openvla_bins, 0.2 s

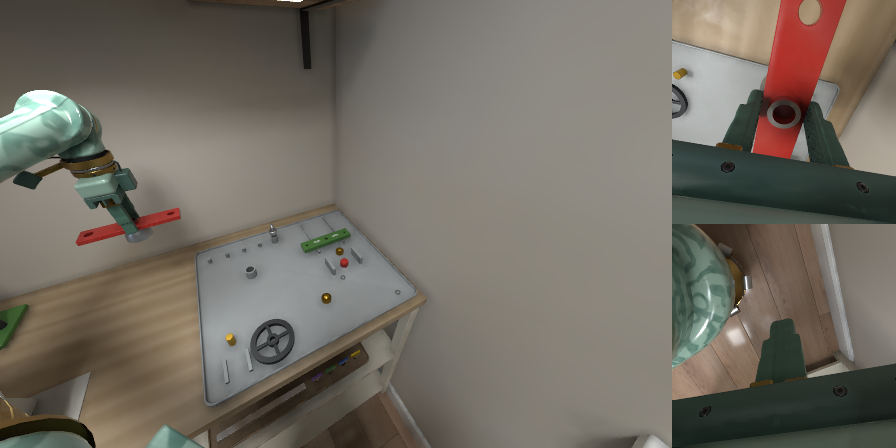R 304 808 508, 11 67 73, 91 -36 19, 0. L -453 -4 503, 0 79 61, -51 -52 68, 39. Base. Head 20 38. Camera 1415, 0 -79 -61

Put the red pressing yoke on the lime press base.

128 128 128 128 128 128 0 91 122 120 128 128 128 0 128 128 128 128 128
